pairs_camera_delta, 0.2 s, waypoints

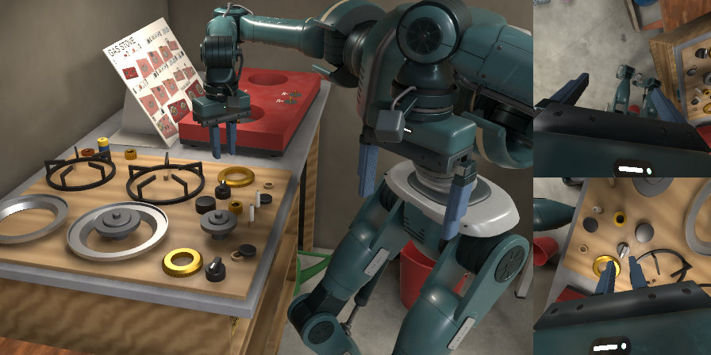R -91 -57 1049, 0 87 49, -84 27 -48, 24. L 167 34 597, 0 87 48, -64 -37 67, 110. Base. Camera 586, 0 -88 -48

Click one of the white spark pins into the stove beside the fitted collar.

R: position x=+24 y=+28 z=-42 rotation rx=-0.3 ry=+0.1 rz=-0.1 | L: position x=+0 y=-1 z=+0 rotation rx=+0.0 ry=+0.0 rz=+0.1
